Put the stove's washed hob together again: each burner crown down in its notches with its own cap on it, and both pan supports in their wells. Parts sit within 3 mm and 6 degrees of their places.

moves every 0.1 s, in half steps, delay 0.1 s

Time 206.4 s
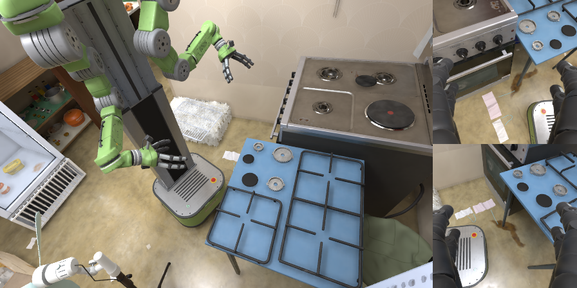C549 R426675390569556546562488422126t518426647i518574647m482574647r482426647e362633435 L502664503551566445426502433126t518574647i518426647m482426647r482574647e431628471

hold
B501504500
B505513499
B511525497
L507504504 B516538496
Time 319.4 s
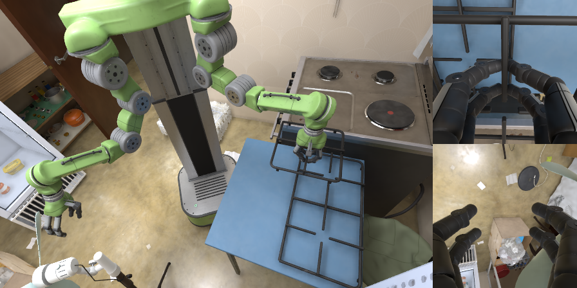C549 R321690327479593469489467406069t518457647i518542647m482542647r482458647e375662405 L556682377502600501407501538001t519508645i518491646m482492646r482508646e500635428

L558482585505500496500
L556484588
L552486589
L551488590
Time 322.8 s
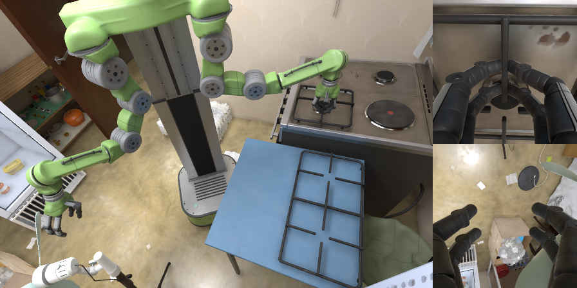C549 R321690327479593469489467406069t518457647i518542647m482542647r482458647e375662405 L592691447504600503408503538001t519508645i518491646m482492646r482508646e514643444

hold
L499496502
hold
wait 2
L498498501500500500500t500484492i500526485m500528484r500474485
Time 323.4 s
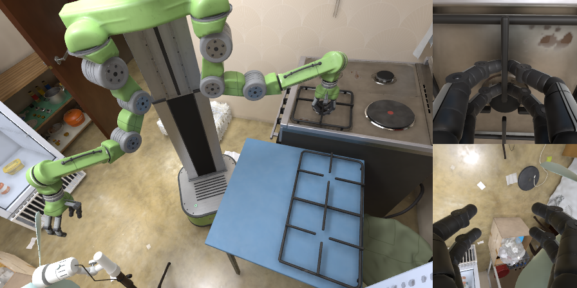C549 R321690327479593469489467406069t518457647i518542647m482542647r482458647e375662405 L592693447504600503408503538001t519508645i518491646m482492646r482508646e513643444

Lt500501500i500501500m500501500r500499500
Li500499500m500499500r500501500
Lt500501500i500499500m500499500r500501500
Lt500501499i500499499m500499499r500501499
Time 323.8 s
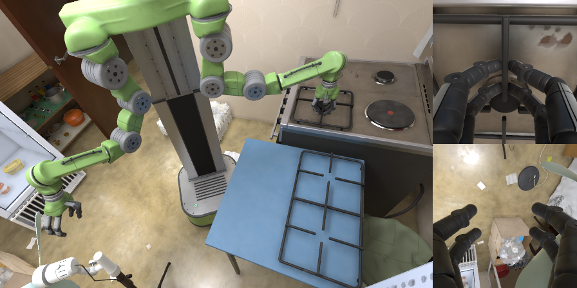C549 R321690327479593469489467406069t518457647i518542647m482542647r482458647e375662405 L592692447504600503408503538005t519510646i518489647m482489648r482511647e514643444

Lt500502499i500499499m500498499r500501499
Lt500509500i500491500m500490499r500509500
Lt500515501i500485500m500485499r500514500
Lt500512501i500488500m500488500
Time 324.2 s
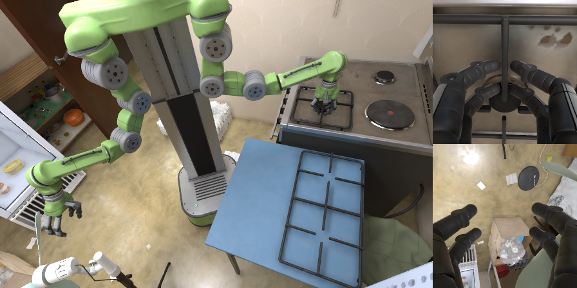C549 R321690327479593469489467406069t518457647i518542647m482542647r482458647e375662405 L592692447504600503408503538012t519514645i518486646m482486647r482514646e514643444

Li500493500
hold
hold
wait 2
L498476501
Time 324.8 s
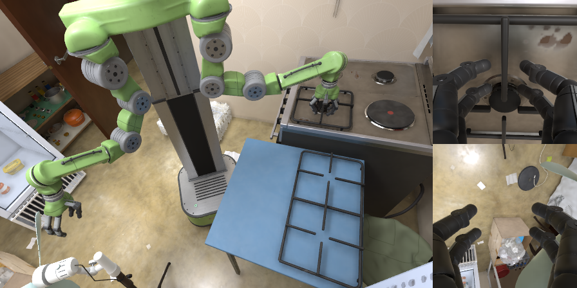C549 R321690327479593469489467406069t518457647i518542647m482542647r482458647e375662405 L592692447504600503408503538035t519526646i518474646m482475646r482526646e514643444

L498452494499500496500t500498500i500502500m500502500r500498500
L503440468497500488500t500497499i500505499m500505499r500496499
L505446438496500480500t500486496i500520494m500520494r500481494
L504458412493502475500t500498501i500502501m500502501r500498501
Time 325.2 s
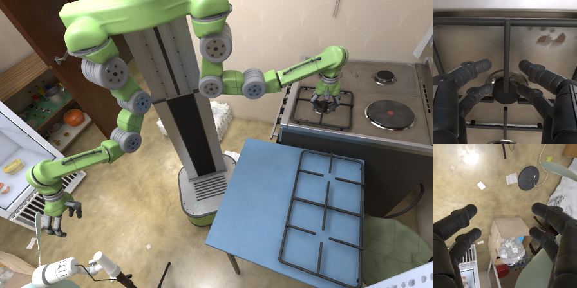C549 R321690327479593469489467406069t518457647i518542647m482542647r482458647e375662405 L592685444507600502408506538032t519524646i518476646m482476646r482524646e513641444

L497472397490502474500t500492498i500511497m500512497r500489497
L490488393487500477500t500505502i500492503m500492503r500507503
Re500498500 L486504392486500481500r500506502e466528485
L484520394486502487500
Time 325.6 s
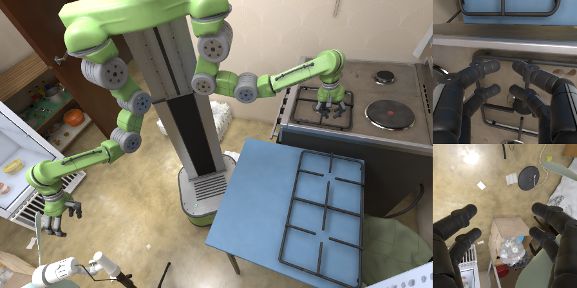C549 R321690327479593469489467406069t518457647i518542647m482542647r482458647e375662405 L592679424525597497411524538014t519517645i518486644m482487644r482514644e505643440

L485530396487502491500
L485536398487502498500
L485540398488502501500
L487542398491502505500
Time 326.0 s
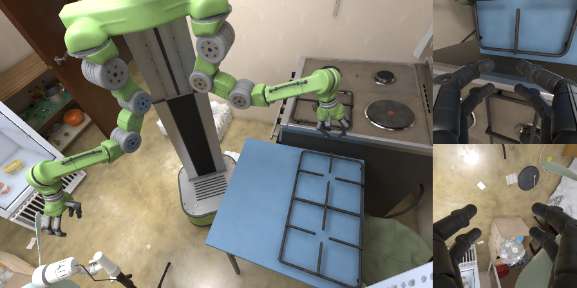C549 R321690327479593469489467406069t518457647i518542647m482542647r482458647e375662405 L589684402531594488413533536027t519522646i518479647m482479647r482522647e501647436

L487542398493500506500
L485542398496500509500
L484542401499502513500
L480540400502502516500
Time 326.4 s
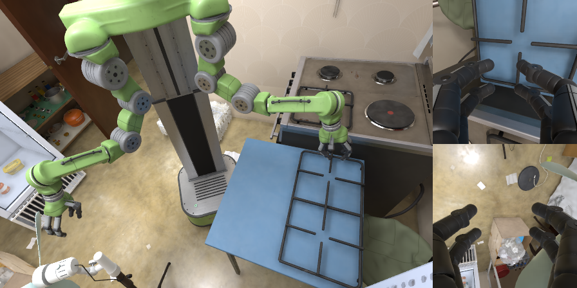C549 R321690327479593469489467406069t518457647i518542647m482542647r482458647e375662405 L586693380527595485411530535027t519522646i518478647m482479647r482522647e505648430

L476540401503500518500
L470538409507500519500
L466534418510500520500
L466528431512500520500
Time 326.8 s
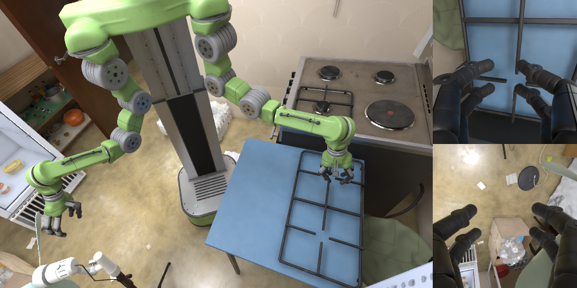C549 R321690327479593469489467406069t518457647i518542647m482542647r482458647e375662405 L581702360515598489409518536027t519522646i518478647m482479647r482522647e513644418

L467524443511500518500
L469518459510500514500
L475512472507500510500
L485506485504500505500
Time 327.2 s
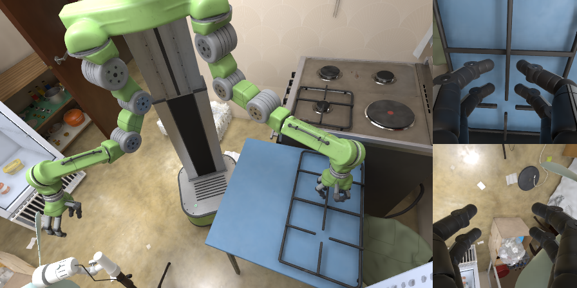C549 R321690327479593469489467406069t518457647i518542647m482542647r482458647e375662405 L574707348503600498407503537027t519522646i518478647m482479647r482522647e519638405

hold
L498498501500500500500
hold
hold
hold
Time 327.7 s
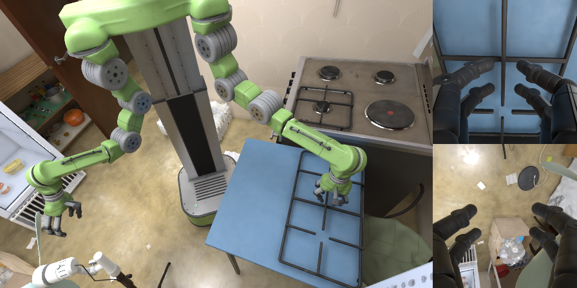C549 R321690327479593469489467406069t518457647i518542647m482542647r482458647e375662405 L572708346500600500407500537027t519522646i518478647m482479647r482522647e520637403

hold
L501500502
hold
hold
L501498502
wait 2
L501522502
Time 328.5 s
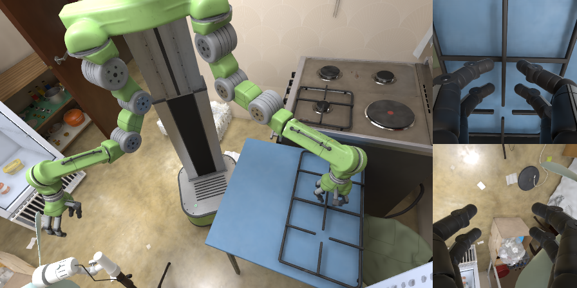C549 R321690327479593469489467406069t518457647i518542647m482542647r482458647e375662405 L572708346500600500407500537027t519522646i518478647m482479647r482522647e520637403

L502544501
L502550501
L502542499500500500500
L500536500
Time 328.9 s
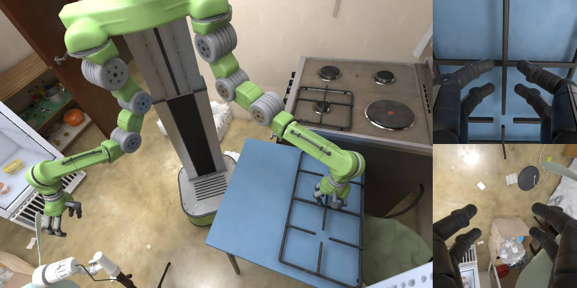C549 R321690327479593469489467406069t518457647i518542647m482542647r482458647e375662405 L573715346500600500407500537027t519522646i518478647m482479647r482522647e521639402

L499530502t500498500i500503500m500503500r500497500
L499520502t500495500i500505500m500506500r500495500
L499510502i500505500r500495500
Lt500495500i500505500m500506500r500495500
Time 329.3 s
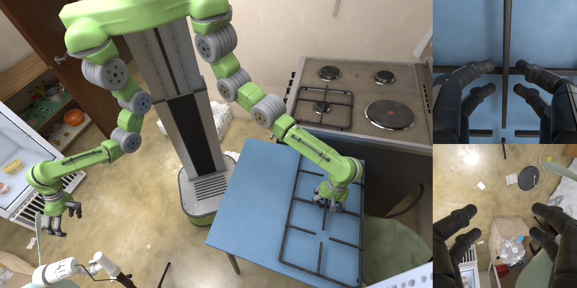C549 R321690327479593469489467406069t518457647i518542647m482542647r482458647e375662405 L573722346500600500407500537023t519520646i518481647m482481647r482520647e522640401

L499500502t500495500i500505500m500506500r500495500
Lt500496500i500505500m500506500r500495500
Lt500495500i500505500m500506500r500495500
Lt500496500i500505500m500506500r500495500
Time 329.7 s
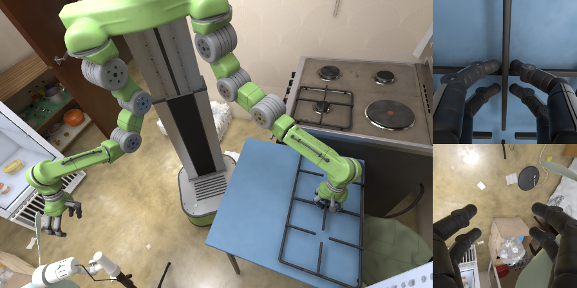C549 R321690327479593469489467406069t518457647i518542647m482542647r482458647e375662405 L573723346500600500407500537012t519514646i518486647m482487647r482514647e522641401

Lt500495500i500505500m500501499r500495500
Lt500501500i500503500r500499500
Lt500487493i500519490m500522489r500480490
Lt500475485i500536476m500539475r500464476
